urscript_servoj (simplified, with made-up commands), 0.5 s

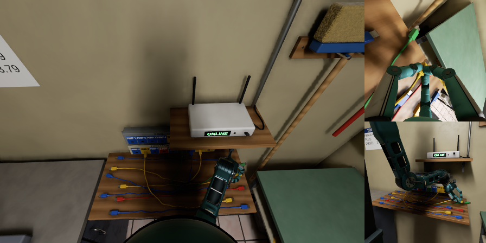R joints 29 11 88 3 -60 106, 461 -305 953, 2 -67 -74, -86 -39 33, 6, tips 0 -16 152, 2 1 149, -14 8 151. Torso joints 834. Base. Camera 110 -2 1733, 68 -2 -73, -3 -100 0
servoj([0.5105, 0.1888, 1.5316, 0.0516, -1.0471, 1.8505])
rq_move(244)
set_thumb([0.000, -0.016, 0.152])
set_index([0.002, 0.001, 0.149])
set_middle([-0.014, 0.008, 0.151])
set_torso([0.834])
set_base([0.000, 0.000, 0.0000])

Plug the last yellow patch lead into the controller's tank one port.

servoj([0.5511, 0.1692, 1.5716, 0.2876, -1.0885, 1.4040])
rq_move(255)
set_thumb([-0.001, -0.002, 0.144])
set_index([0.000, -0.001, 0.148])
set_middle([-0.001, -0.007, 0.141])
set_base([0.000, 0.000, 0.0003])
